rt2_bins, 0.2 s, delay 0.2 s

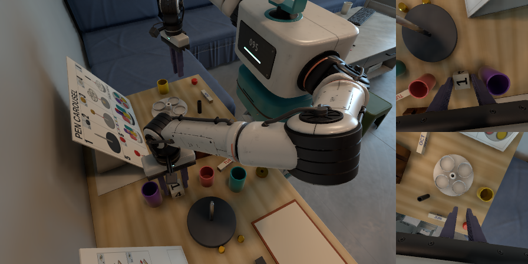R 329 -250 888, 0 0 -100, 31 -95 0, 23. L 478 206 798, 0 0 -100, 100 5 0, 50. Base. Camera 493 527 1404, -19 -63 -75, -94 33 -4

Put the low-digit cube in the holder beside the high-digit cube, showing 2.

0 128 128 128 128 128 128 209 128 128 127 128 128 128 191 128 128 128
